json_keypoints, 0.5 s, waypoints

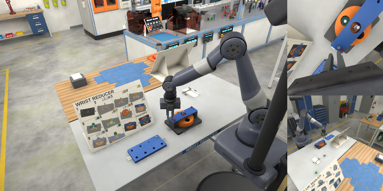R 387 295 105, 0 0 -100, -55 -84 0, 14. Base. Camera -297 797 834, 74 -37 -56, -49 -87 -8
{"arm": {"points": [386.1, 295.6, 225.4, 395.9, 309.3, 105.3, 377.1, 280.7, 105.4]}, "base": [0.0, 0.0, 0.000]}

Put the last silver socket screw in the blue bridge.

{"arm": {"points": [359.5, 411.2, 180.4, 359.2, 432.4, 60.2, 359.3, 388.2, 60.5]}}
